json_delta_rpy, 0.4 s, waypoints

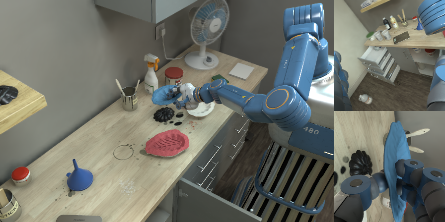R 175 -552 167, -3 -85 -52, -26 -50 83, 0, tips 0 -5 112, 15 15 115, -15 16 115. L 376 95 491, 51 -83 -23, -82 -39 -42, 115, tips 0 72 116, 15 -71 117, -15 -71 117. Camera 1006 -164 912, -67 -34 -66, -46 89 1

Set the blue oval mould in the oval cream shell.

{"right": {"position": {"x": -122.9, "y": 81.1, "z": -72.4}, "rotation": {"roll": 2.5, "pitch": -2.1, "yaw": 0.5}, "thumb": {"thumb_x": 0.0, "thumb_y": 4.1, "thumb_z": -3.2}, "index": {"index_x": -0.5, "index_y": -6.2, "index_z": -3.4}, "middle": {"middle_x": 0.7, "middle_y": -4.9, "middle_z": -2.9}}, "left": {"position": {"x": 0.1, "y": -0.2, "z": -0.1}}}
